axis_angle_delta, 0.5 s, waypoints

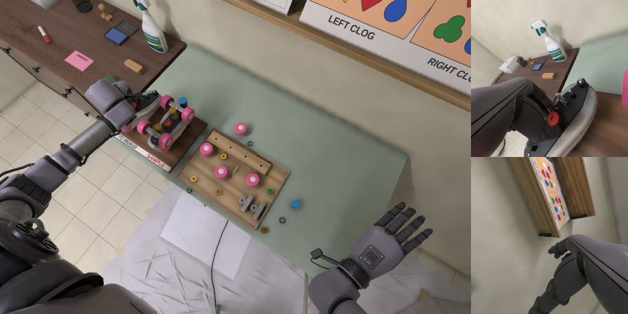R 443 -255 299, 75 -49 -44, 58 16 80, 96, tips 15 -12 123, 26 105 124, 5 106 125, -16 106 122, -40 102 103. L 412 622 138, -1 1 -100, -61 -79 0, 23, tips 15 -23 125, 22 -62 126, 5 -61 126, -11 -40 66, -27 -37 60. Base. Head 33 69. Camera 207 31 869, 30 20 -93, 54 -84 0

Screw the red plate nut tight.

right position: 0.0 0.0 0.0; rotation: -0.58 -0.33 -0.75 0.1; middle: 0.0 0.0 0.0; ring: 0.0 0.0 0.0
left position: 0.1 -0.3 0.1; rotation: -0.01 -0.01 -1.00 28.3; gripper: 0.4; thumb: 0.1 -1.3 -0.3; index: -0.1 1.1 -0.2; middle: 0.0 0.8 -0.2; ring: 0.0 0.0 -0.2; little: 0.0 0.0 -0.2
base: 0.0 0.0 0.0
head: -0.2 -0.1
